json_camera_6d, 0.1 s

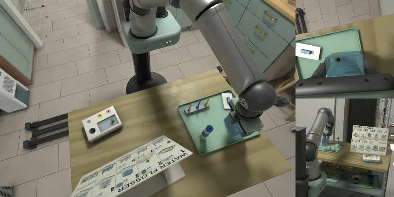R 339 93 572, 30 44 85, 19 84 -51, 76. Base. Camera 605, -5 -51 -86
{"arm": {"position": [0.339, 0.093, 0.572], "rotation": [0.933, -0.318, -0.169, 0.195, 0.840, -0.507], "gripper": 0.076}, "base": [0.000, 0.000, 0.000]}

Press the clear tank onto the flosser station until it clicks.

{"arm": {"position": [0.337, 0.086, 0.560], "rotation": [0.934, -0.311, -0.173, 0.186, 0.842, -0.507], "gripper": 0.066}, "base": [0.000, 0.000, 0.000]}
